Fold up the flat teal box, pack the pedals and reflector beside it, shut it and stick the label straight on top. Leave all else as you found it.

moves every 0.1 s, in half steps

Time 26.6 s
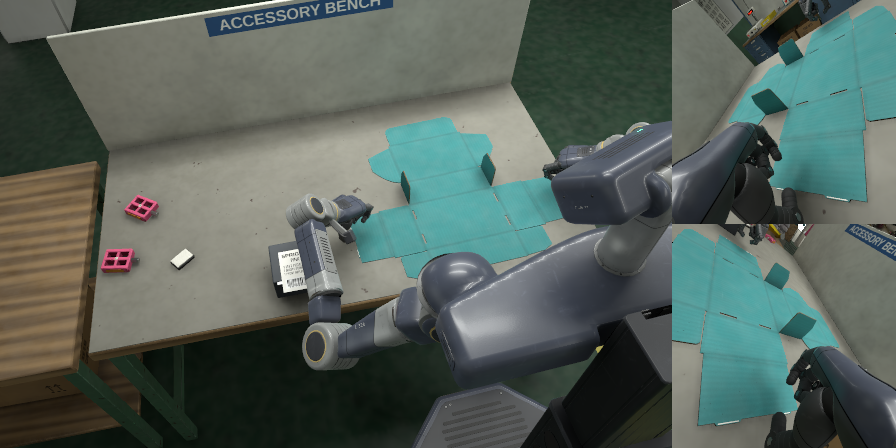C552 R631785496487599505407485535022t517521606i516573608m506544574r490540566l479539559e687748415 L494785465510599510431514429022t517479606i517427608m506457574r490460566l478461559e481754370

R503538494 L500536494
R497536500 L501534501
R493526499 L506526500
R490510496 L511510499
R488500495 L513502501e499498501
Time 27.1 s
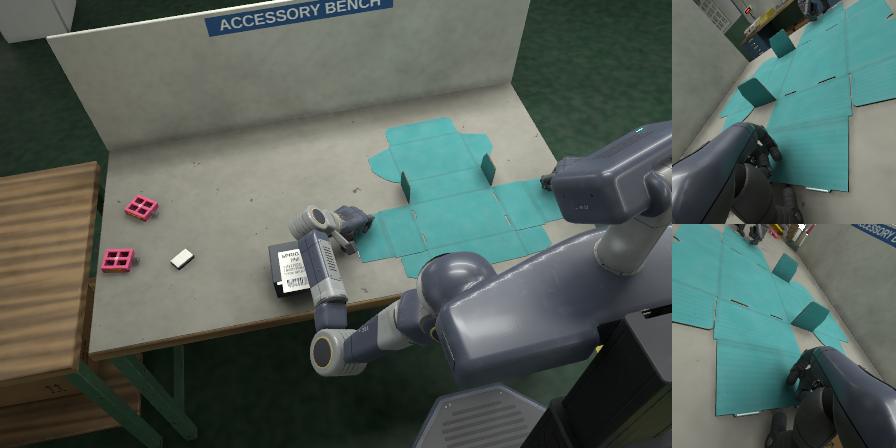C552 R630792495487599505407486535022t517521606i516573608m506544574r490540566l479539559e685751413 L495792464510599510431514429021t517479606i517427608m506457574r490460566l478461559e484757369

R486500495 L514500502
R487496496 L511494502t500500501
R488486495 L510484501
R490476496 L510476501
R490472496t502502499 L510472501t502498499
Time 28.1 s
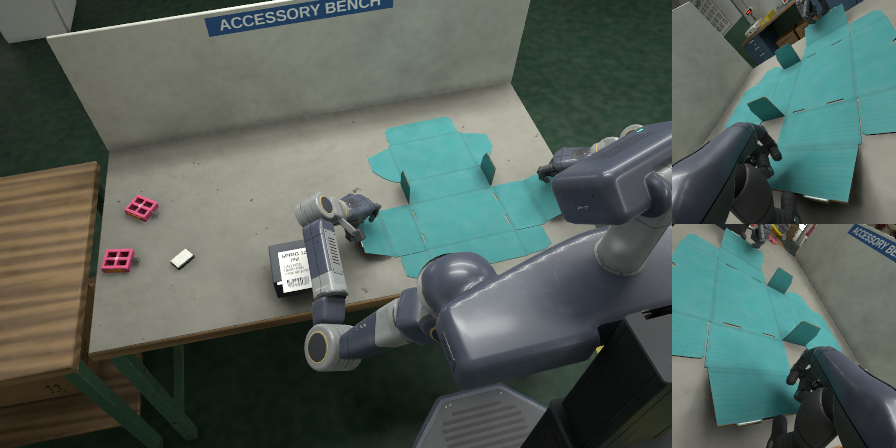C552 R625781494487599505407486534024t515519607i516573608m506544574r490540566l479539559e687748416 L500781466509599510431513429024t515481606i517427608m506457574r490460566l478461559e481754371

R454460488 L547460508e491488516
R447468487t504504499 L553468510t504496499
R443474486t504504500 L557476511
R441484484e491496519 L560484511t503497500
R443492486t501501501e489496517 L559492510t501499501
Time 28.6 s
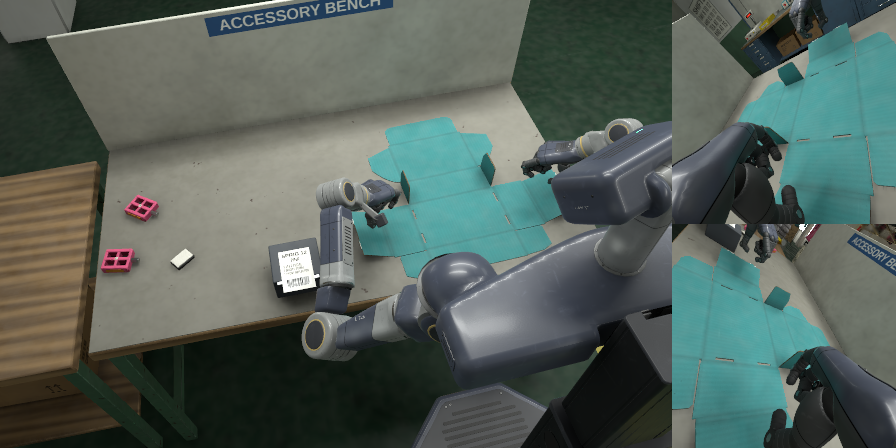C552 R612773491487599505407486534019t519524605i516573608m506544574r490540566l479539559e685746420 L513773469510599509430513429019t519477605i517427608m506457574r490460566l478461559e480752376

R446498486t498498501e485502516 L557500509t498502501
R447508484e481508515 L556510510
R457512488t498497501e485508511 L543512507
L519506503
hold
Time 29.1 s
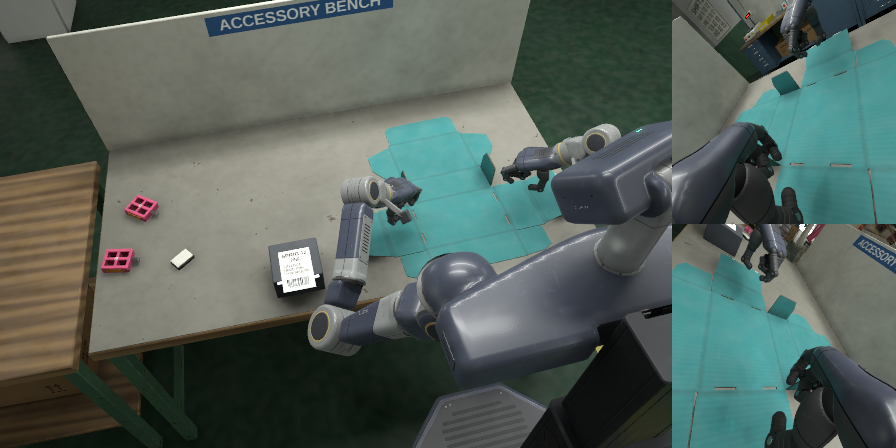C552 R600775488487599505407486534022t517521607i516573608m506544574r490540566l479539559e682747424 L525775471510599509431513429021t517478606i517427608m506457574r490460566l478461559e483753379

R500498497 L500498497
hold
R505484494 L497482492
R516454485 L491454481
R520454464 L497454459
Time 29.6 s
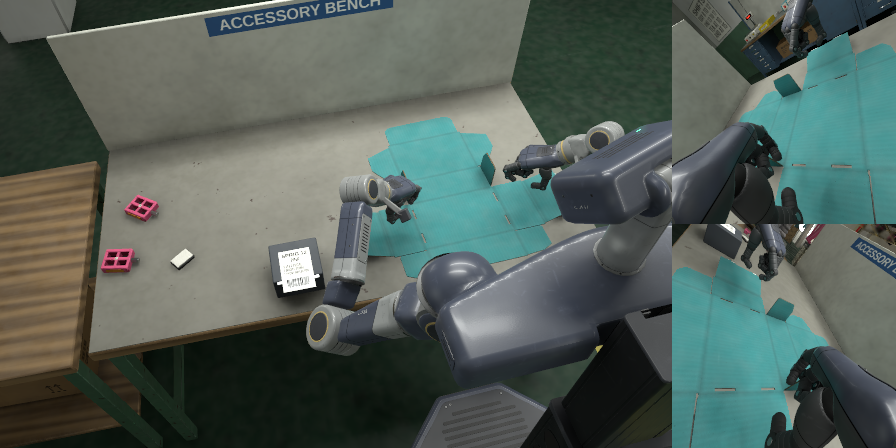C552 R602770487487599505407486535022t517521607i516573608m506544574r490540566l479539559e683746423 L524770470510599510431514429021t517478606i517427608m506457574r490460566l478461559e482752379

R514486434 L514486434e502514456
R516524423 L516524423
R529552429e510538415 L501552425
R540568442e505538405 L490568428
R543572444e497536402 L485574430
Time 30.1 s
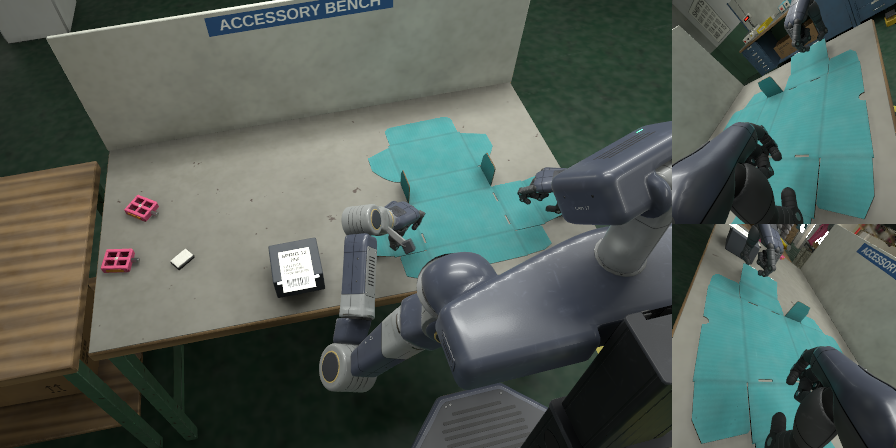C552 R609778470487599506407486535022t517521607i516573608m506544574r490540566l479539559e687754403 L525778451510599510431514429021t517478606i517427608m506457574r490460566l478461559e490762360

R532564456 L489564447
R515548478 L496546475
R503538494 L500536494
R497534500 L500536500
R494524497 L504526501
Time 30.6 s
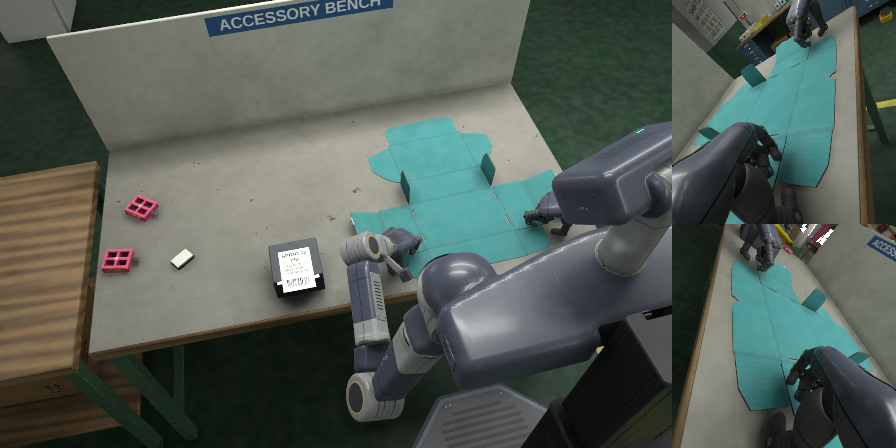C552 R613791464487599505407486534022t517521607i516573608m506544574r490540566l479539559e684759391 L524791444510599510431514429021t517478606i517427608m506457574r490460566l478461559e501768350

R493510496 L510510501
R488502495 L513502501
R484502496 L513500501t500501501
R487496496t501500500 L513494501
R490486496 L510484501
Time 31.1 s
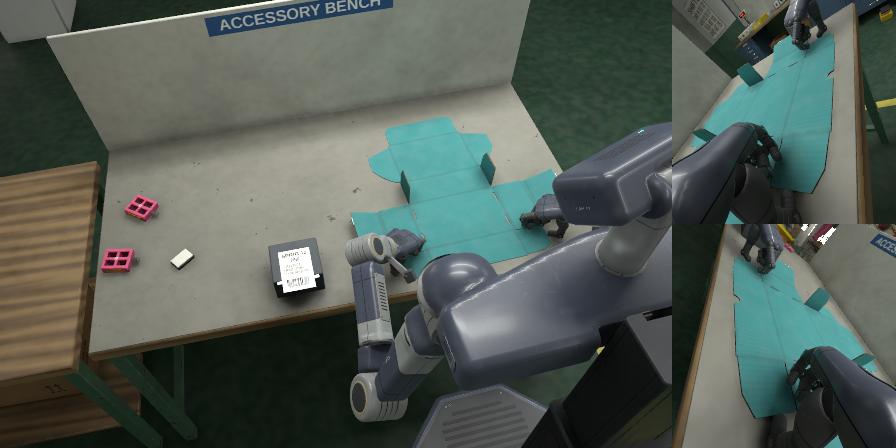C552 R611792464488599505407487534024t515520607i516573608m506544574r490540566l479539559e683760392 L526792445509599510431513429023t515480607i517427608m506457574r490460566l478461559e502768351

R490476496 L508476500
R488472495t502502499 L510472498t502498499
R487468494 L514468499t503498499
R481464491t503503498 L520464502t504497499
R473460491t504504498 L529460504
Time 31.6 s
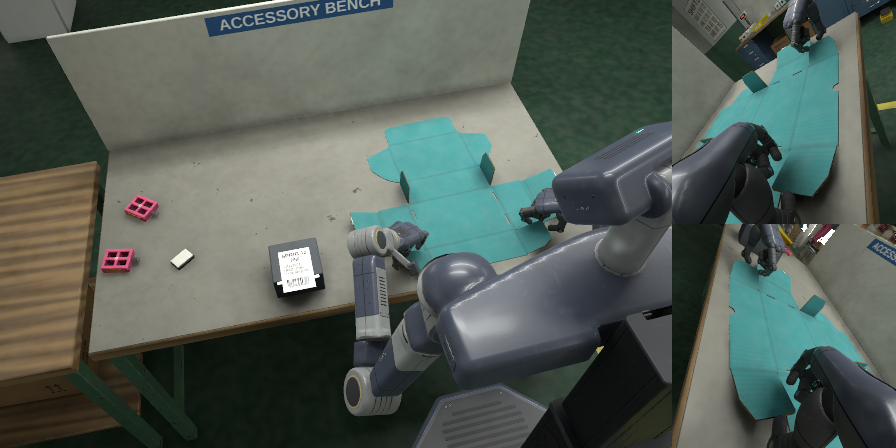C552 R609785463487599505407486534024t514519607i516573608m506544574r490540566l479539559e684758395 L528785445509599510431513429024t514481607i517427608m506457574r490460566l478461559e499767353

R461456489 L538458505t504496499
R451460485 L549462509t505495499e479492532
R446470486t504504500 L556472510t505495499
R441482484t504503500e486500539 L560484511
R440494486t504502501e482502535 L561494513t504497500
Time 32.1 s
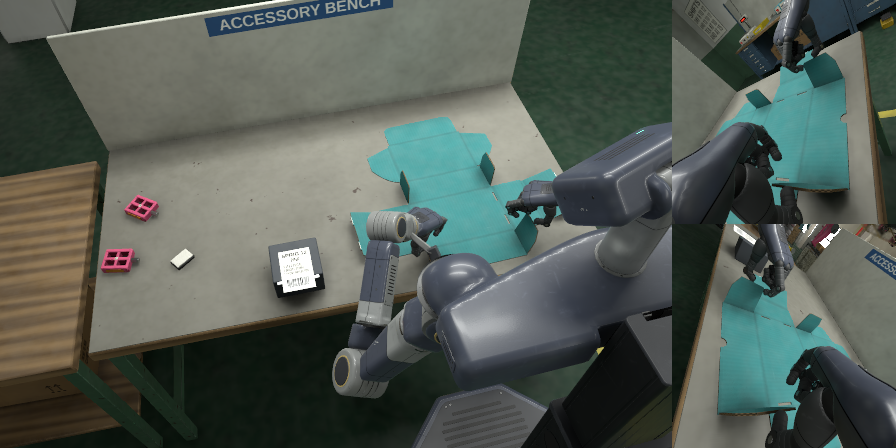C552 R597775461487599505407486534020t517524605i516573608m506544574r490540566l479539559e683757405 L540775448509599509430513429019t517476605i517427608m506457574r490460566l478461559e494765362

R443506486 L560506511t503500501
R446516486501504501500t501498502 L556518510503498500500t501502502
R450528487500508500500t500497503 L549530509503494500500
R456538489501512501500t499496502 L541538508500486500500t499504502
R467546492501518501500t499497501 L531546507500480500500t498503501
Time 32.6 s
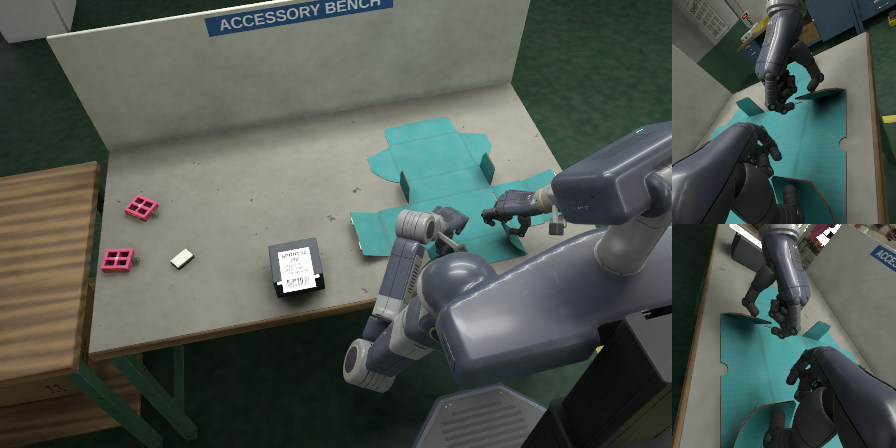C552 R583781458488599505409486539021t519523607i516573608m506544574r490540566l479539559e675761408 L553781451509599510434513426020t519477606i517427608m506457574r490460566l478461559e500768366

R481552497500524500500t498497501 L519552503501478499500t498503501
R491542498500520500500 L509542502503482500500t498502501
R499520499t498499500 L503520500501490501500t498501501
hold
R500500500 Lt499501500
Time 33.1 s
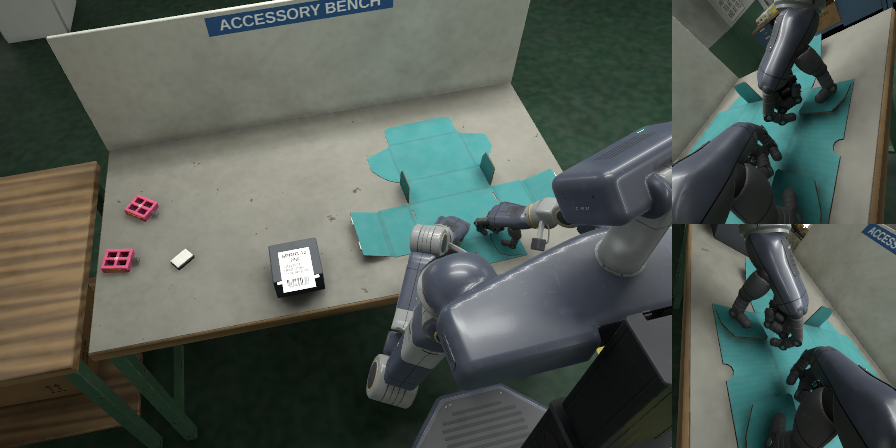C552 R580789458488599507415486550023t517520607i516573608m506544574r490540566l479539559e670766401 L556790452507599511444513418022t517479607i517427608m506457574r490460566l478461559e510772360

Rt499500500
hold
R504474498500494500500 L496474499500506500500t499500500e475492518
R510430501500484500500 L490430496500516500500e441476549
R519406506501478501500 L481406497500520500500t500499499
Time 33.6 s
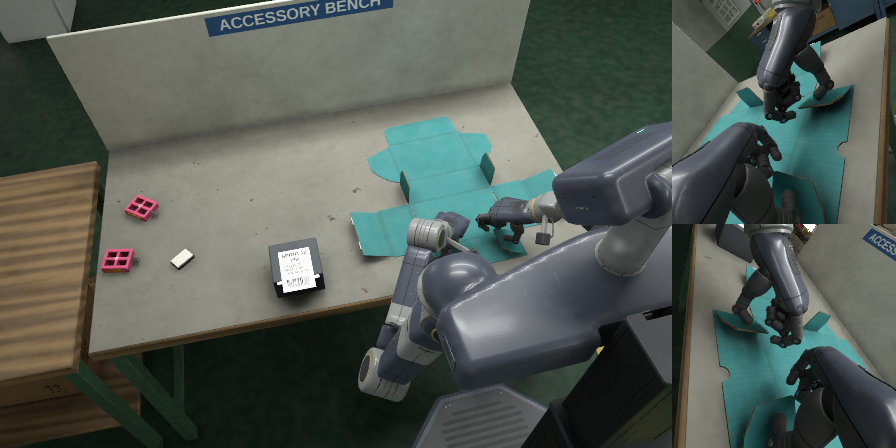C552 R582783458488599506412486546023t516520607i516573608m506544574r490540566l479539559e672764406 L555783452508599511440513421023t516480607i517427608m506457574r490460566l478461559e504770365

R530410511501480501500t500501500 L469408499501520499500
R549432520500484500500t501501500 L449430500501516499500
R568458532500490500500 L425458499500508500500
R584480541e539474490 L405480500499504499500
R593492547e539478481 L394494504
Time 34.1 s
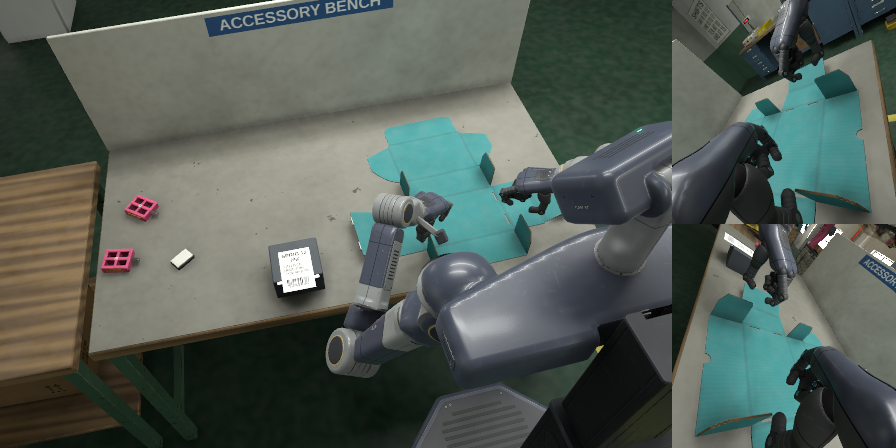C552 R596767465487599506407486535022t517521607i516573608m506544574r490540566l479539559e682754412 L538767452510599510431514429022t516479606i517427608m506457574r490460566l478461559e490762370

R597498551e530482482 L390500505
R599500552e523482486 L388500504
R595506554e518482495 L393504508
R585516556e513484504 L399514516
R568530562 L409530525
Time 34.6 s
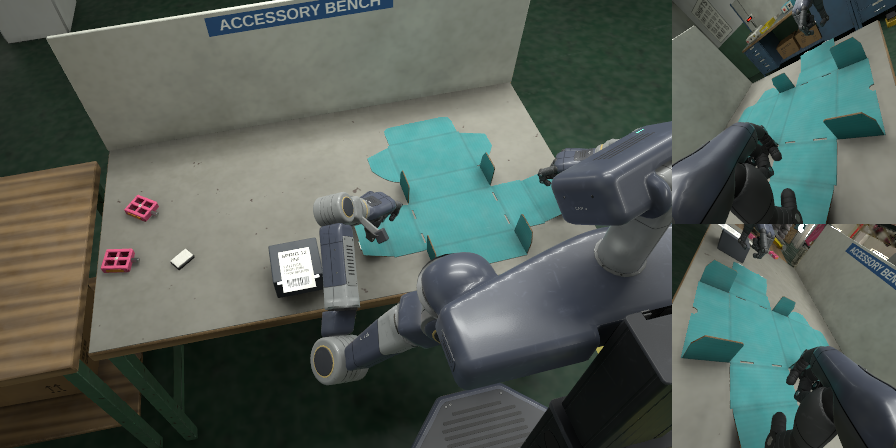C552 R622768480486599505407485535022t517521607i516573608m506544574r490540566l479539559e688750409 L509768455510599510431514429022t516479606i517427608m506457574r490460566l478461559e484757366

R551548568 L422548538
R537560563 L441560541
R525564550 L458564535
R513562531 L474562522e503502511
R505556513 L489556509e509506502
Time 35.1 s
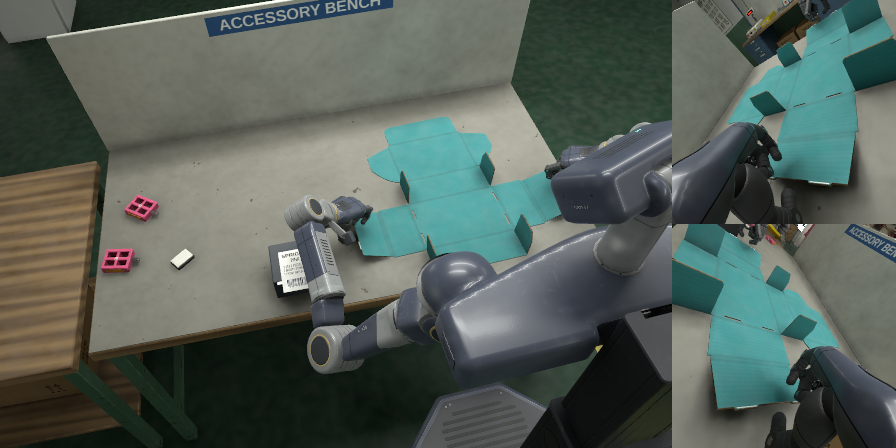C552 R631784495486599505407486535022t517521607i516573608m506544574r490540566l479539559e685750414 L494784464510599509431514429022t516479606i517427608m506457574r490460566l478461559e483755370

R497540500500500500500 L504540501e511510499
R487516494 L516518501
R481500494 L520500502
R480490495 L520490502
R484482494 L517482502
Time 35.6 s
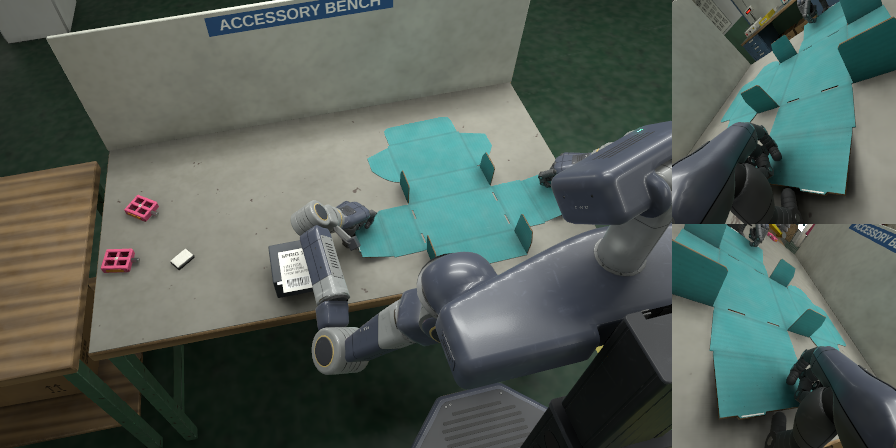C552 R628789495486599505407486535022t517521607i516573608m506544574r490540566l479539559e683752414 L496789465510599510431514429022t516479606i517427608m506457574r490460566l478461559e485757370

R487474494e507488507 L513472501
R484466494 L516464501
R478458494 L521460503t501500501
R471456493t500501499 L529458504
R466460490 L537460507t501499501
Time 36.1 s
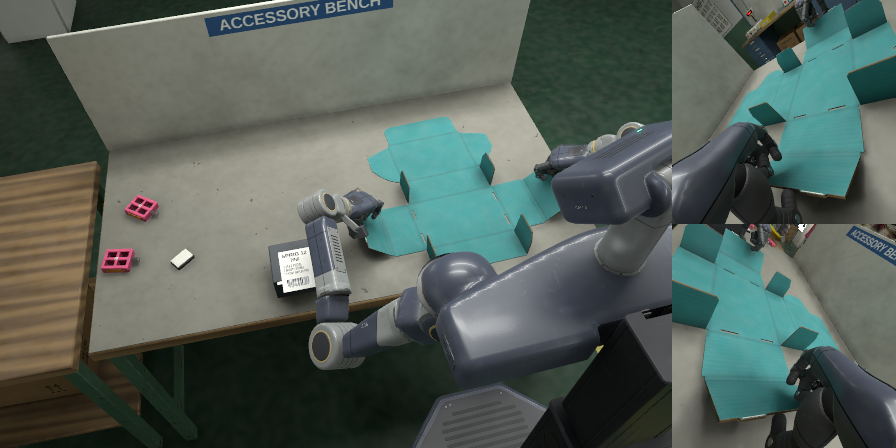C552 R623779494487599505407486535023t516521607i516573608m506544574r490540566l479539559e684749417 L502779466510599510431514429022t516480607i517427608m506457574r490460566l478461559e483755372

R460466488 L541466508t501499500
R454472488 L544472508
R451480488t501500500 L549480509e498494517
R450486487 L553488510e499496518
R450496487e491496516 L553496510
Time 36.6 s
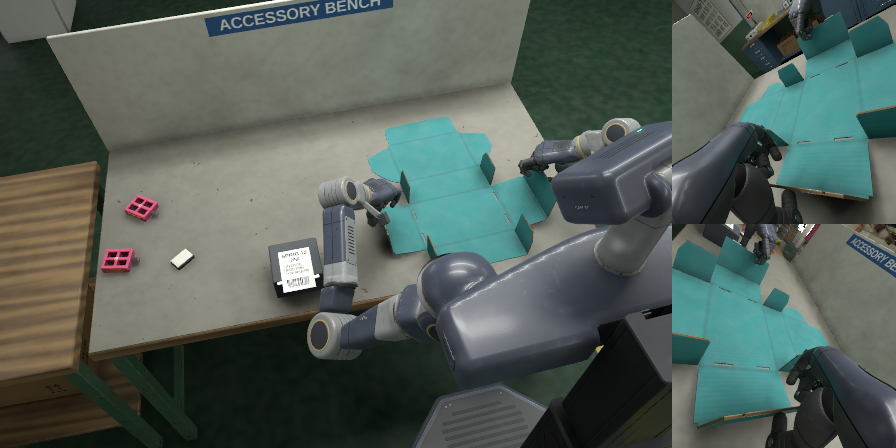C552 R612773491487599505407486535022t516521606i516573608m506544574r490540566l479539559e682748421 L513773469510599510431514429022t516480607i517427608m506457574r490460566l478461559e483754377

R450506487 L551504509t502498500
R451514485 L549516509
R453524487 L547524508
R458530489 L541530508t501498499
R464536492 L537538507
